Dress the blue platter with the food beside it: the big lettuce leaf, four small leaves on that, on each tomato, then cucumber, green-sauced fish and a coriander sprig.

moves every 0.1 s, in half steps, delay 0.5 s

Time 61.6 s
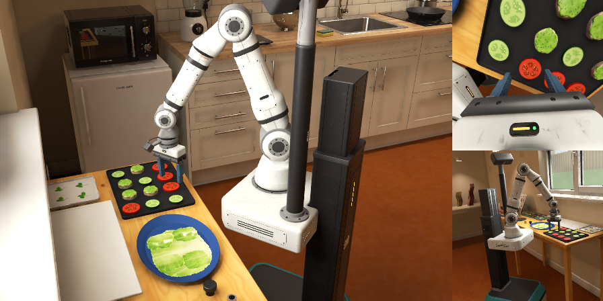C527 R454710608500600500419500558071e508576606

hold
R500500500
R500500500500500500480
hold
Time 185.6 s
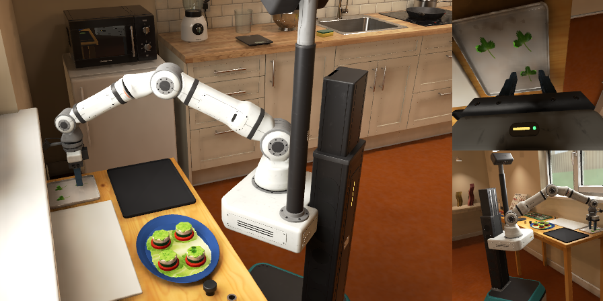C527 R372716615500600500468500595046e458621610

R501498498500500500490
R500500500500500500490
R500500500500500500490
R500498500500500500492
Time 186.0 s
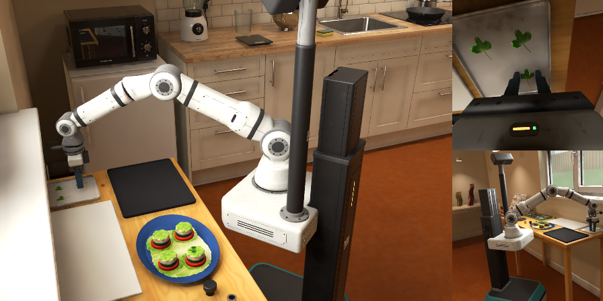C527 R372718615500600500468500595027e457621610

R500488500500500500495
R502476501
R502466501
R500464500
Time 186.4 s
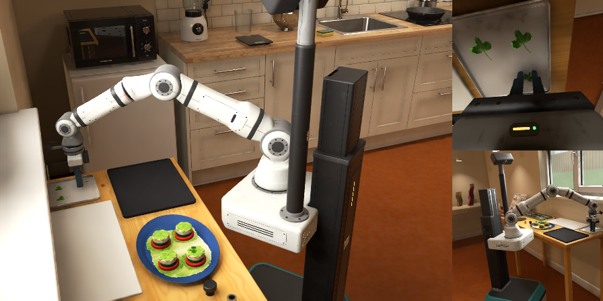C527 R372718615500600500468500595012e457621609

R498468499
R500478500
hold
R500496500
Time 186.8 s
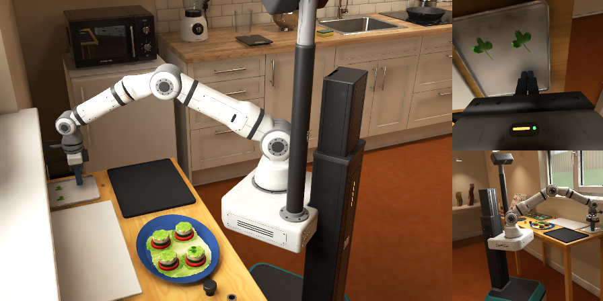C527 R372715615500600500468500595002e458620609

R500498500500500500495
hold
hold
hold
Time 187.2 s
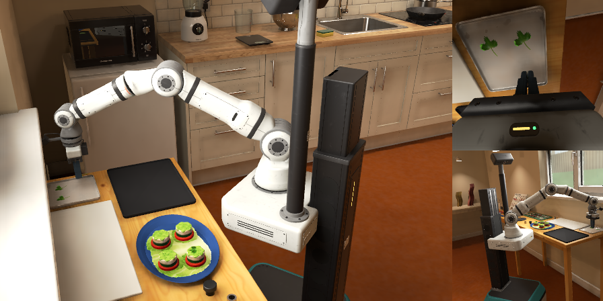C527 R372710615500600500468500595002e459618609

hold
hold
hold
R512482486
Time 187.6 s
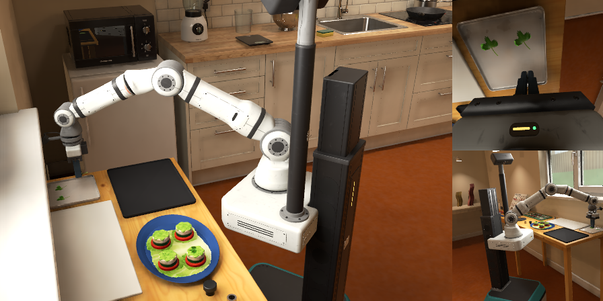C527 R372709615500600500468500595002e459618609

R527464469
R545448446
R556448432
R566458421
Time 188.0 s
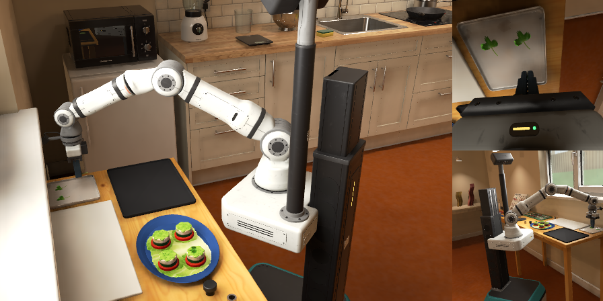C527 R372709615500600500468500595002e459618609

R570474417
R571490415
R572498413
R574498414
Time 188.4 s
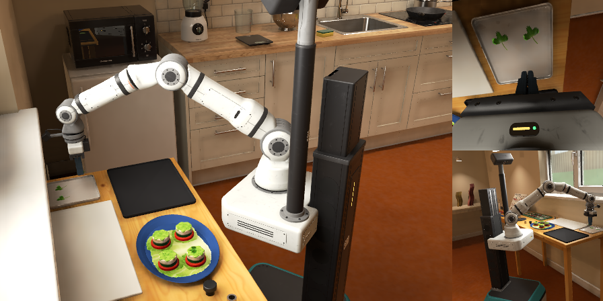C527 R378702607500600500468500595002e467607605

R574498414
R571500415
R572500413
R572498413
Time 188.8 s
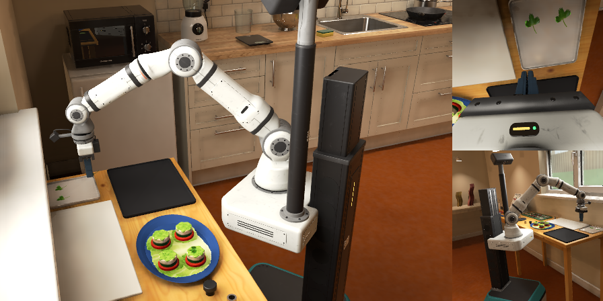C527 R393697590500600501468499595002e477596596

R572498413
R571500415
R571500415
R572500413
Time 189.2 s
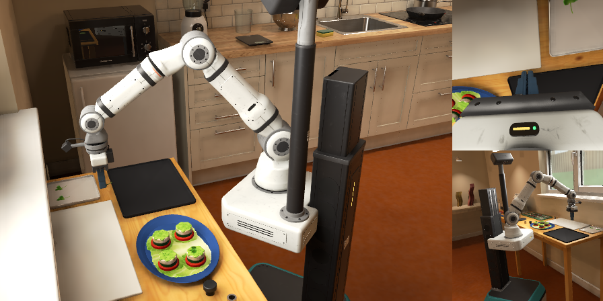C527 R408697572500600500468499595002e486589589

R572500413
R572500413
R571500415
R571498415500500500500
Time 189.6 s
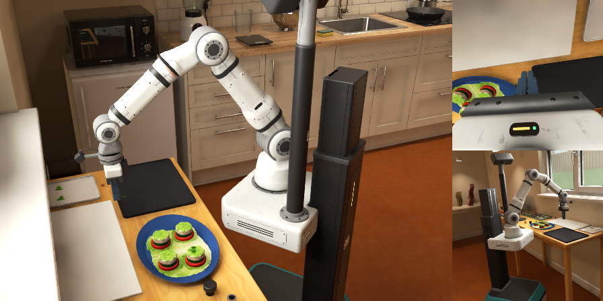C527 R423697554500600500468500595002e495585582

R571500415
R572500413
R570502414
R564514420
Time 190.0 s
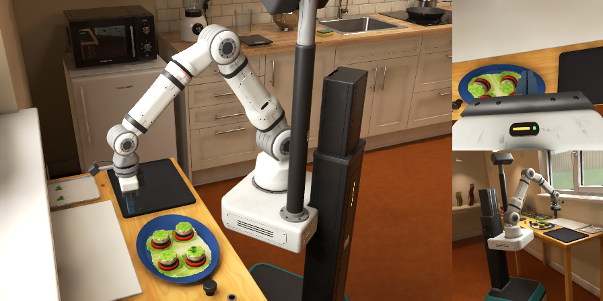C527 R438697536500600500468500595002e502583575

R556528432
R538542454
R519546476
R505538494
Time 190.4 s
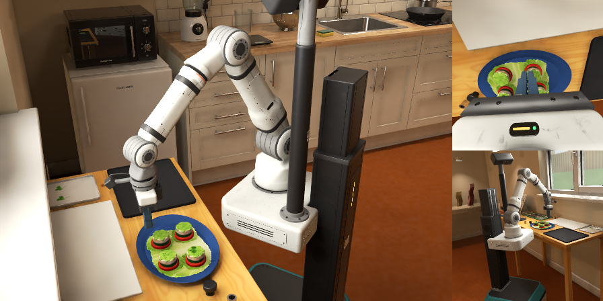C527 R453697518500600501468499595002e508583568

R501522498
R502508501
R500502500
hold
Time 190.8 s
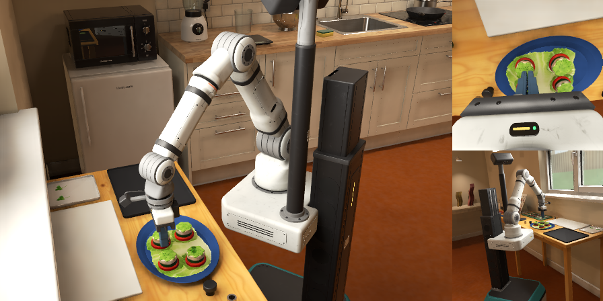C527 R463704506500600501468499595002e509586560

hold
hold
R500500500500500500511
hold
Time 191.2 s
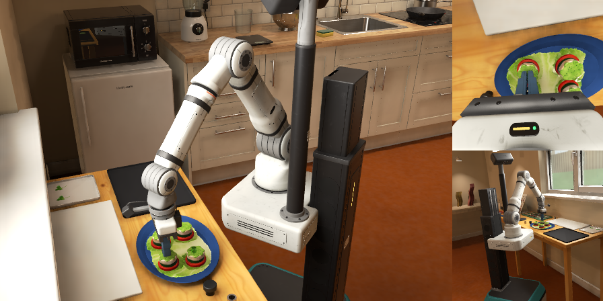C527 R463708505500600500468500595002e508587559

hold
hold
R499500502499500502517
hold
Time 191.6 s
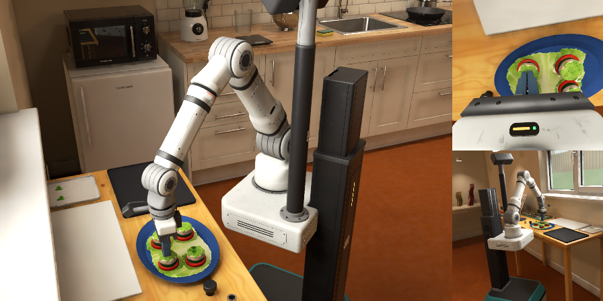C527 R463708505500600500468500595002e508587559

R500498500500500500500
hold
hold
R502500501
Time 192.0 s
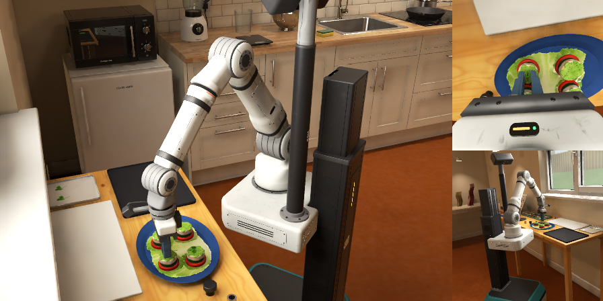C527 R463708505500600500468500595017e508587559

hold
hold
hold
hold
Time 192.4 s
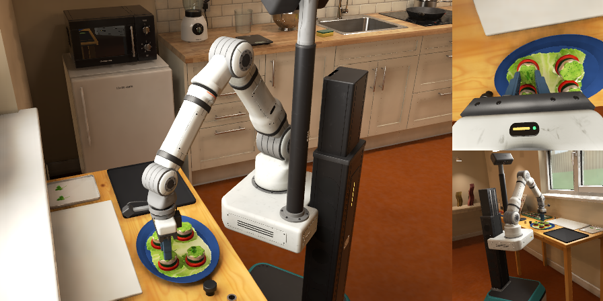C527 R463708505500600500468500595030e508587559

R496476504
R488456512
R465452534
R440464557500498500516
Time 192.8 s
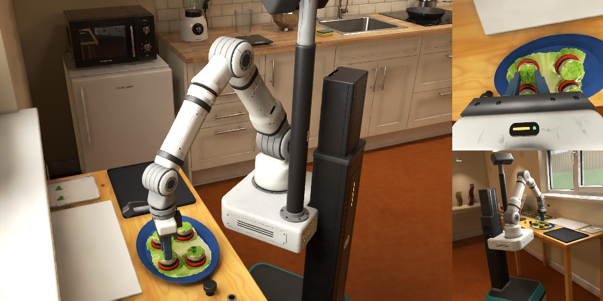C527 R463708505500600500468500595030e508587559

R421480574499494502500
R418492580497492505500
R417500582496492507500
R415500581497492505500
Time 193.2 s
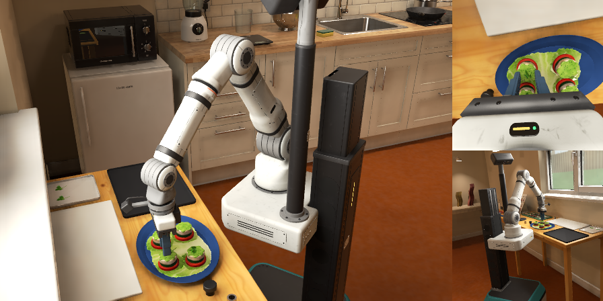C527 R461702507500600500468500595030e509585563

R414500582497490505500
R415500581497490505500
R415500581496492507500
R413500580496492507500
